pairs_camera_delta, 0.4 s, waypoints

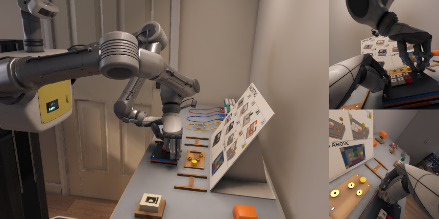R 37 161 948, -2 95 31, -2 31 -95, 5, tips 17 40 134, 26 63 135, 6 61 134, -11 47 60. L 28 133 1061, 49 86 -13, -86 50 9, 0, tips 19 -52 129, 25 -62 135, 7 -64 135, -11 -45 64. Base. Camera 481, 2 -95 -30

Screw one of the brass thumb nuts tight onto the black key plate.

R: position x=+3 y=+2 z=+0 rotation rx=-1.2 ry=+45.4 rz=+14.8 grip=-5 thumb thumb_x=+2 thumb_y=+21 thumb_z=-9 index index_x=-2 index_y=-10 index_z=-4 middle middle_x=+0 middle_y=-8 middle_z=-3 ring ring_x=+0 ring_y=+0 ring_z=+0 | L: position x=+0 y=+8 z=+2 rotation rx=+0.2 ry=-0.1 rz=+0.9 thumb thumb_x=-3 thumb_y=+8 thumb_z=+3 index index_x=-1 index_y=+3 index_z=-1 middle middle_x=+0 middle_y=+4 middle_z=-1 ring ring_x=+0 ring_y=+0 ring_z=+0 | base forward=+0 left=+0 turn_left=+0.0
